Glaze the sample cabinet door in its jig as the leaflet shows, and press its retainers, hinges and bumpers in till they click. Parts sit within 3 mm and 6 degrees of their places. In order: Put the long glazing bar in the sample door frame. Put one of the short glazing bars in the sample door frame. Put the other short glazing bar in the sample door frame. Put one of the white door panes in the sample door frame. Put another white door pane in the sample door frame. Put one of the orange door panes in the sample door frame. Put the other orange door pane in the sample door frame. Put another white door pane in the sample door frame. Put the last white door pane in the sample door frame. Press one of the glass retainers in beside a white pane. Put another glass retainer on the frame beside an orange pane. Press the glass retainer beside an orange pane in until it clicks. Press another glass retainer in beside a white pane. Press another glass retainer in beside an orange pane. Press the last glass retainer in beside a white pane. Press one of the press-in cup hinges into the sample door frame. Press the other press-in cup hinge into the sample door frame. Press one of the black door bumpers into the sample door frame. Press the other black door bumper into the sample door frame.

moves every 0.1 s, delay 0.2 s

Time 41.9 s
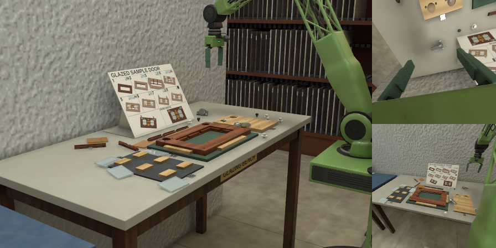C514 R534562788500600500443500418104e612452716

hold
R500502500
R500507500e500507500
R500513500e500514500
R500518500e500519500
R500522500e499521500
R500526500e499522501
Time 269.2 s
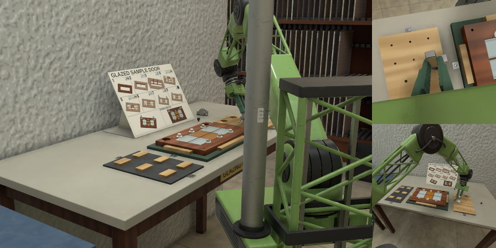C514 R567611727536582456443482420017e560494659

R501502502495508485500
R501502501496508485500
R500503501496507486500
R500503500496506489500
R501502500497504492500
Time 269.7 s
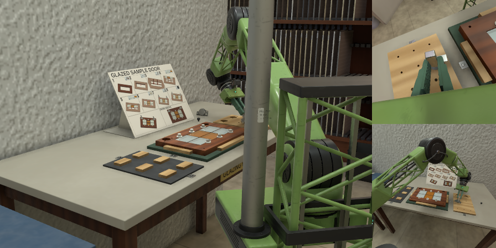C514 R568612728550566443428494431017e555507667

R501501499498503495500
R500502500499501497500
R501503500
R500503500
hold
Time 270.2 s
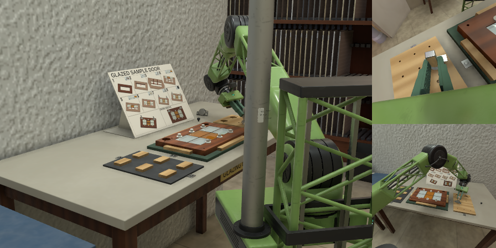C514 R568613728553558438424500435017e553515671

R500501500
hold
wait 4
R500501500500500500510
R500501500500500500509
R500500500
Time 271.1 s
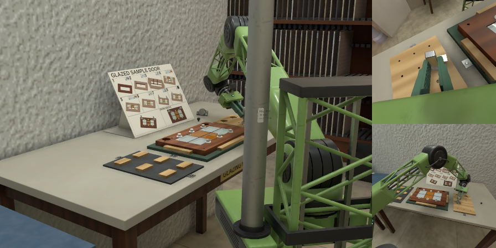C514 R568613728553557438424500435017e553516671

hold
hold
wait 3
R499499501502500502500
R498498502504500504500
R498498502507500506500
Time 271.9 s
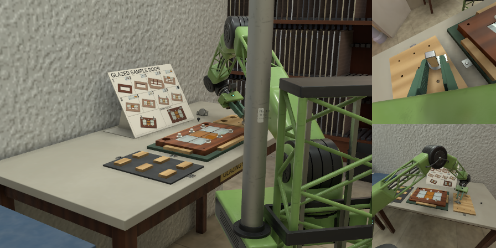C514 R568613728553557438424500435026e553516671

R498499503510501508503
R498498502512501510500
R498500502513500511500
R499501501514500512500
R500502500514500512500
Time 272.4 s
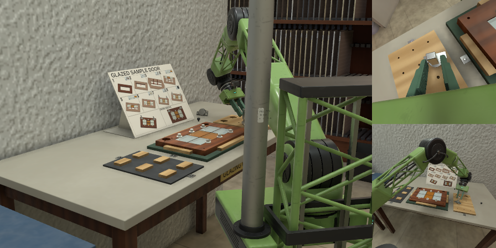C514 R567613729545572447423500436029e556506666

R500503500514500512500
R499504501514500512500
R500503501514500512500
R499503501514500512500
R499504501514500512500
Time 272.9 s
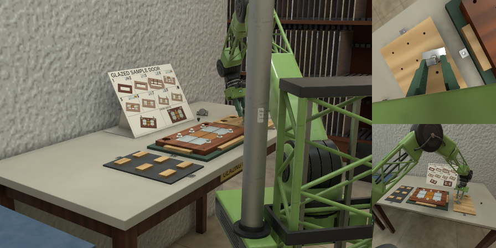C514 R567614730527591468424500435029e563490657

R499504501513500512500
R499504501512500510500
R499503501510500508500
R500502500507500506500
R500501501505500504500
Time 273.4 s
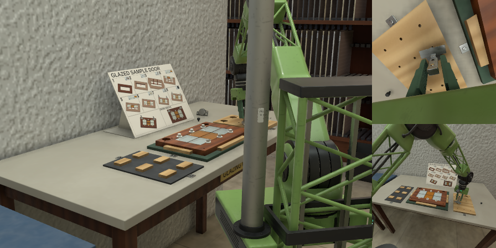C514 R566617730508599491424500435029e570479648

R499501501503500503500
hold
hold
hold
hold
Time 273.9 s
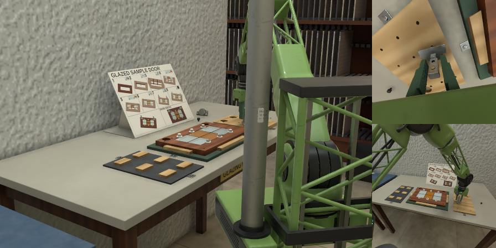C514 R566617731500600500424500435029e573476645

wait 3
R500501500
R500503500501499500500
R499504500
R499504500500499500500
R500504500
R500505500
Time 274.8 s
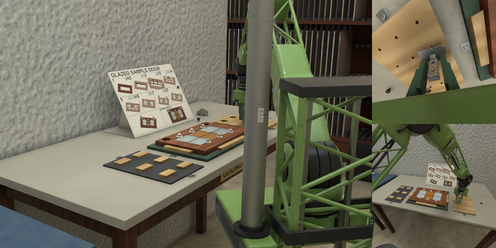C514 R566619730500600500424501435029e572476646

R500504500
R500503500
hold
R500501500500499500478
hold
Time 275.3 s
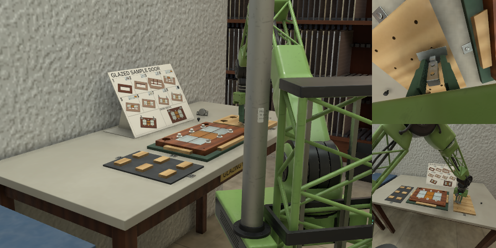C514 R566621730500600500425500434029e572478647

hold
hold
hold
hold
hold
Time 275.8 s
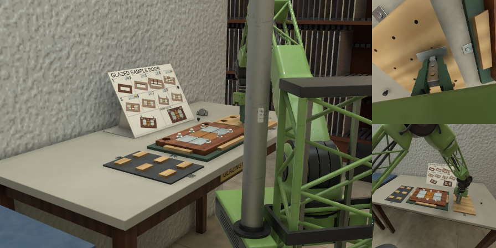C514 R566621731500600500425500434017e572478647

hold
R500494500
R500488500
R500480500
R500476500
R500477500
R500482500
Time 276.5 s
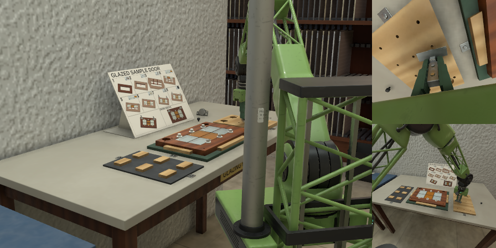C514 R566616731500600500425500434017e573475645

R500490500
hold
hold
hold
hold
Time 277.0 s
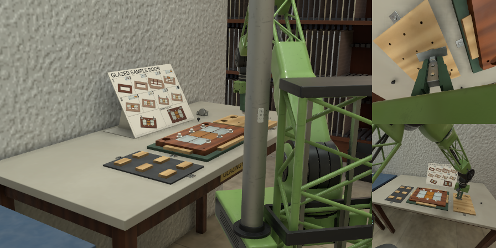C514 R566608730500600500425500434017e573472641

B500500504
B500500517
B500500534
B500500549
R499499500 B500500559
B500500564
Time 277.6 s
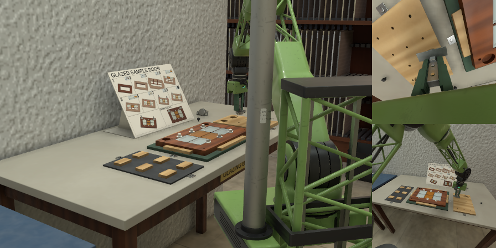C514 R555608729500600500429500430017e566472640

B500500564
B500500557
B500500545
B501500529
B501500512
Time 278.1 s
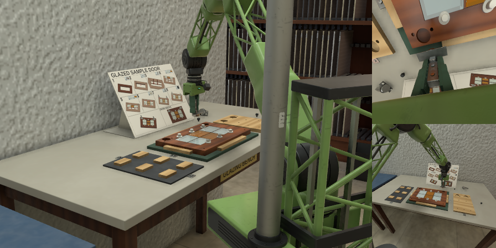C514 R505608717501600500446501416017e536472633

hold
hold
hold
hold
R500500500
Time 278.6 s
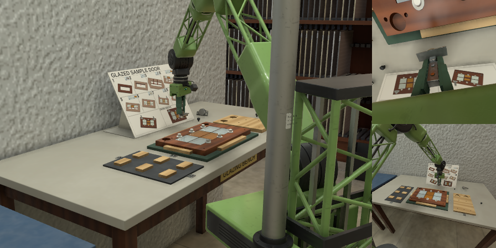C514 R494608712500600500451500413017e529472630

hold
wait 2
R499493496
R497488490
R494487476500501500500
R491492464500502500500
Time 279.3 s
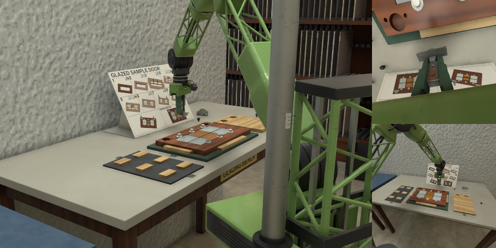C514 R493607711500600500451500413017e529471629

R488497454500502500500
R487503450499502500500
R486507448499502500500
R487509448499502500500
R487512448499503500500
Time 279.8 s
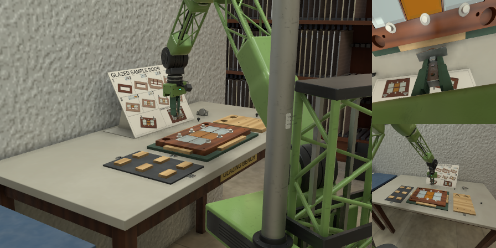C514 R488605689500600500448500415017e527462617

R487513450
R489512457500502500500
R491512466
R493510476499501500500
R495507483
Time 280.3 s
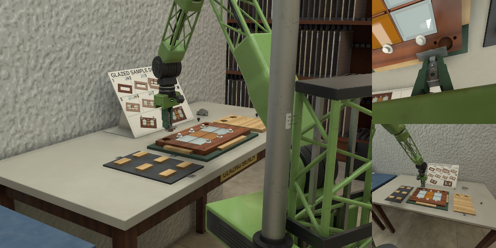C514 R481612663500600501444501417017e520457605

R498506490
R500504496
R500502499
hold
hold
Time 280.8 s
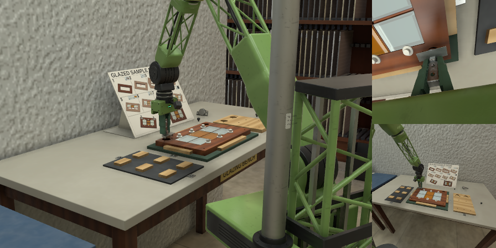C514 R479615657500600500444500417017e517457603

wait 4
R499500500
R499501500500501500500
R499503501
R499504501
R499505500
R500504499
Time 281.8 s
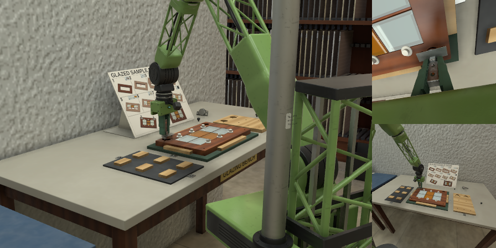C514 R479616657500600500443500418017e517457604

R500504500
R500500500
hold
hold
hold
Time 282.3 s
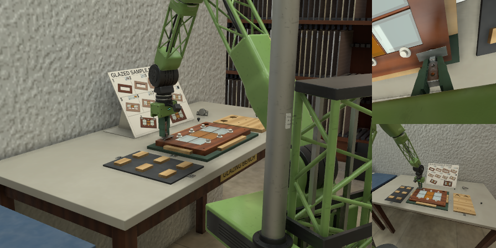C514 R479617657500600500443500418017e516458605

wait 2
R500499500
hold
R501498500
hold
R500500500
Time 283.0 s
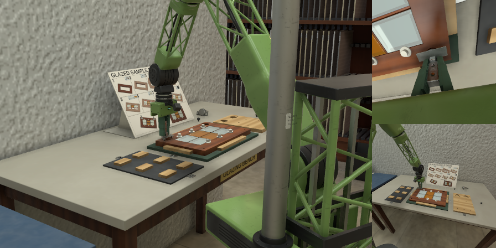C514 R479617657500600500443500418017e516458604

R499503500
R500504500
R500504500
R500504500
R500505500
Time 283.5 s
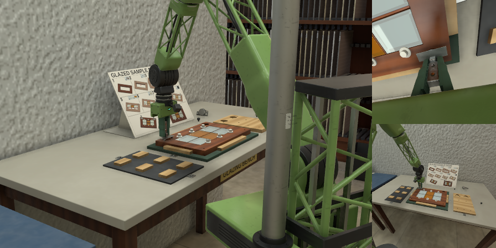C514 R479618657500600500443500418017e516458605

R500503500
R500501500
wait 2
R500503500
R500505500
R500508500
R500510500
R500511500
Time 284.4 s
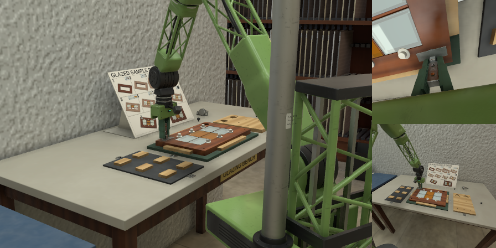C514 R479620657500600500443500418017e515459606

R500511500
hold
hold
R500508501
R500504501
R500501500
R500499500
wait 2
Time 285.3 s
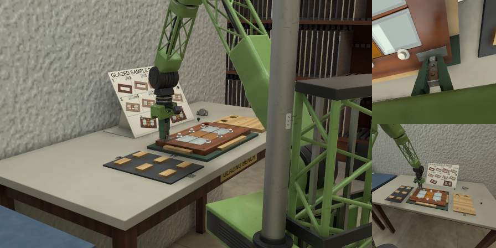C514 R479620657500600500443500418017e515459606

R500499501500500500511
hold
hold
hold
hold
hold
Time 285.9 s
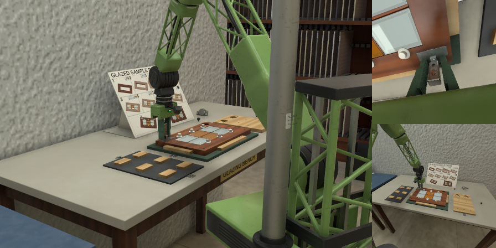C514 R479619657500600500443500418028e515459606

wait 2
R500493500
R500486500
R500476499
R500470500
R500462500
R500460500
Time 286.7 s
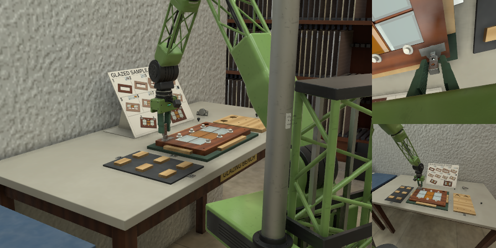C514 R479612657500600500443500418028e518456602

R500466500
R500476500
R500489500
R500497500
hold
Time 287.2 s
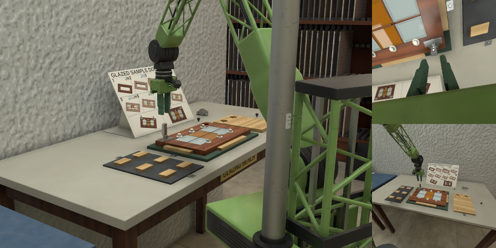C514 R479595657500600500443500418028e525448592

hold
B500499500
R500500500 B503494498
B508484494
B514471490
B520460487
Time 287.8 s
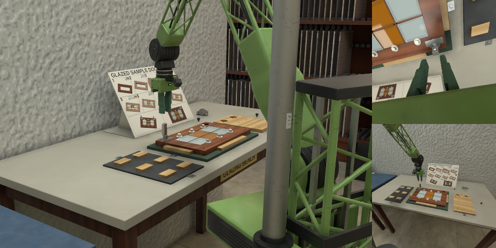C514 R480594659500600500443500418028e526447593

B525453485
B528448483
B530445481
B531446481
B530449482
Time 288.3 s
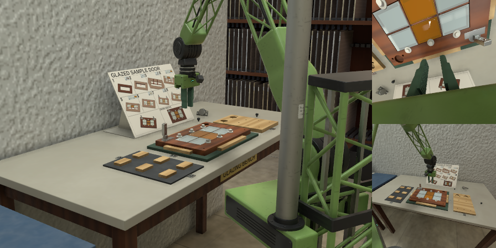C514 R504594686500600500438500421028e544447616

B527454484
B523462486
B518472490
B512483494
B505493497
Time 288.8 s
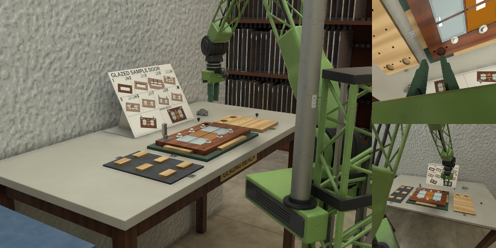C514 R531594716500600500434500425028e568447644

hold
hold
hold
hold
hold
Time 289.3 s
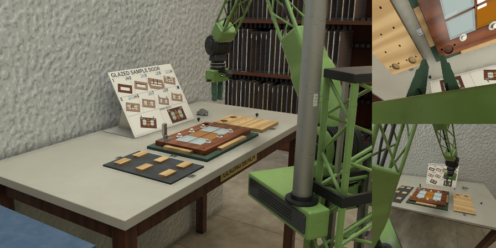C514 R534594720500600500433500426028e571447649

R499495505
R499491511500498501500
R498493519499493502500
R497498525499489504500
R495502529499485506500
R495503529499483506500
